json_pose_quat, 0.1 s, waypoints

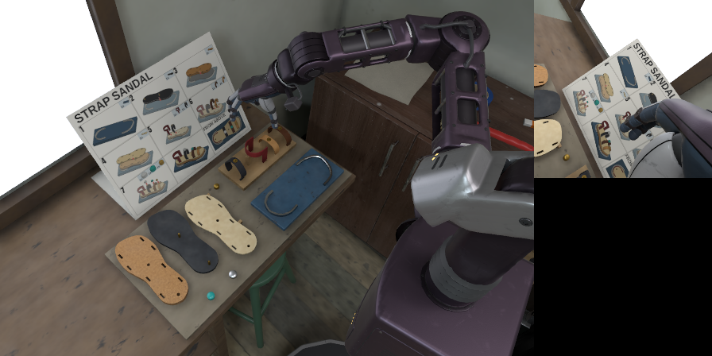R 482 -231 297, -1 0 -100, 95 30 -1, 76, tips 13 -5 104, 20 84 105, 5 84 105, -8 34 55, -18 32 50. Base. Camera 137 290 960, 30 -50 -81, -84 -54 3
{"arm": {"position": [0.482, -0.231, 0.297], "rotation": [0.002, -0.592, -0.806, 0.004], "gripper": 0.076, "thumb": [0.013, -0.005, 0.104], "index": [0.020, 0.084, 0.105], "middle": [0.005, 0.084, 0.105], "ring": [-0.008, 0.034, 0.055], "little": [-0.018, 0.032, 0.050]}, "base": [0.000, 0.000, 0.000]}

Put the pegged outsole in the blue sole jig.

{"arm": {"position": [0.491, -0.199, 0.260], "rotation": [-0.002, -0.519, -0.855, 0.000], "thumb": [0.013, -0.007, 0.104], "index": [0.020, 0.083, 0.105], "middle": [0.005, 0.085, 0.105]}}
